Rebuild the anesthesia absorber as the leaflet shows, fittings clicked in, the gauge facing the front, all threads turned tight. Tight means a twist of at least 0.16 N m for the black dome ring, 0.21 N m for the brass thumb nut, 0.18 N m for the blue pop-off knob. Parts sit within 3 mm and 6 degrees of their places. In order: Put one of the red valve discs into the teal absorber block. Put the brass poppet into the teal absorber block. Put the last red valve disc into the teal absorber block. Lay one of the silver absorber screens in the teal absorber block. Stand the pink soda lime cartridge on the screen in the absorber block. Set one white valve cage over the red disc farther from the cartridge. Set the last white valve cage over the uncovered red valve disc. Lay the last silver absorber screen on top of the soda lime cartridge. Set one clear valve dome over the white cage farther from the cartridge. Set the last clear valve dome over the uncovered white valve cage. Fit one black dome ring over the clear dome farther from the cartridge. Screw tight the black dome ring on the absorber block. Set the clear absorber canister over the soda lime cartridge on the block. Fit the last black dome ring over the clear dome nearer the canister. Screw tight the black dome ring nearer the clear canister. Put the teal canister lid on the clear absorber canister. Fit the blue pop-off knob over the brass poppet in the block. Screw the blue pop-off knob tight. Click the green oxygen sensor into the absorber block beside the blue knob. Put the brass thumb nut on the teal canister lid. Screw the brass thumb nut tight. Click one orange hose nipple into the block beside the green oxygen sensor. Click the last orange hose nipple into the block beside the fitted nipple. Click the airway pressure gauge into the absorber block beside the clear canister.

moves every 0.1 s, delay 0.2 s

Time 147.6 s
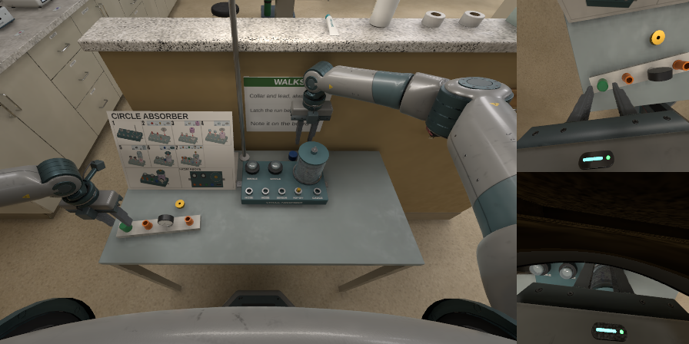C555 R545661396500600499600500499040e602569334 L390671319500600500600500499046e339563264 E500555

R490535508
hold
hold
hold
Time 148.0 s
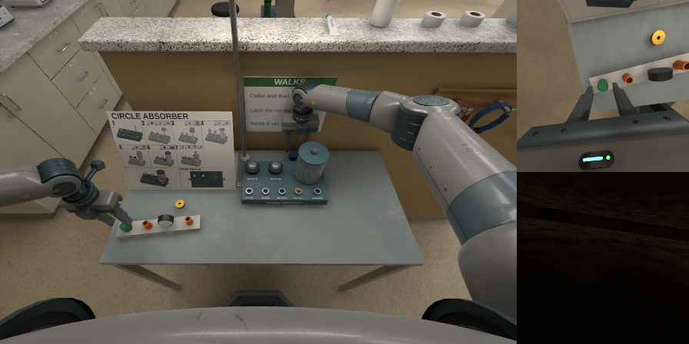C555 R540677400500600499600500499053e589580335 L390671319500600500600500499046e339563264 E500555

hold
hold
R500507499
R500515499501500500493
R501521499
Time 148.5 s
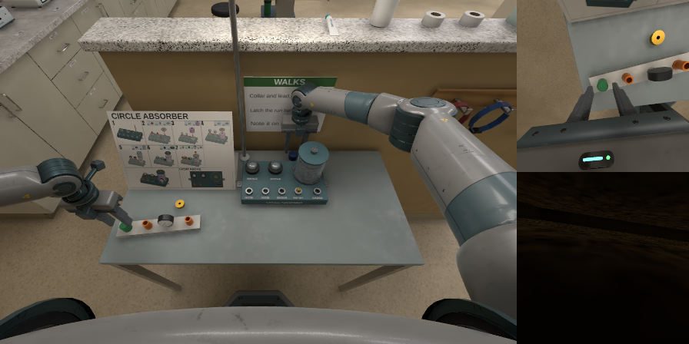C555 R540678400500600500600500499053e588581335 L390671319500600500600500499046e339563264 E500555

R501520499
R501516498
R501510498
R501504499
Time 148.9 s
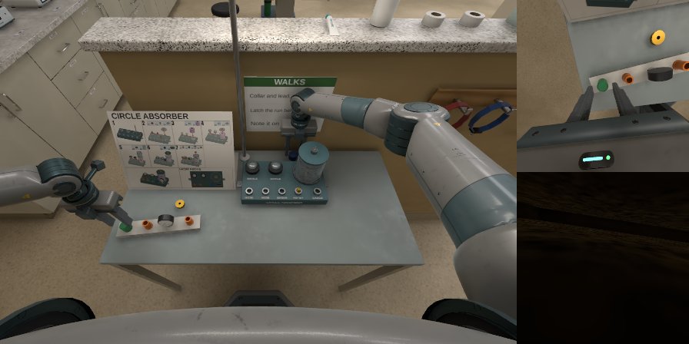C555 R540683400500600500600500499046e586585335 L390671319500600500600500499046e339563264 E500555

R501501499500499500484
hold
hold
hold
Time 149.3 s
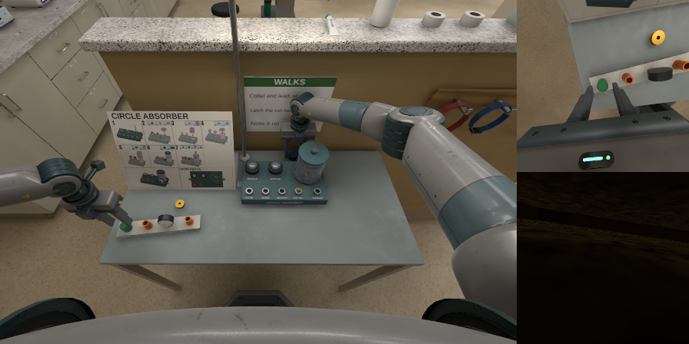C555 R540686400500600500600500499035e585586335 L390671319500600500600500499046e339563264 E500555

R501498498
R500490496500498500500
R499480493500494500500
R494466486500488500500
R487456477500483501500
